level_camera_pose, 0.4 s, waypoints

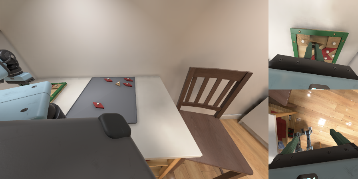R 349 152 -191, 0 100 0, 54 0 -84, 110. L -636 345 431, 0 100 0, -100 0 3, 10. Base. Head 57 37. Camera 427, 0 60 80, 100 0 0
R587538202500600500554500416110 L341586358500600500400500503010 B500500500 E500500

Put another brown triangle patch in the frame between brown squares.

L336591355500600500401500489000
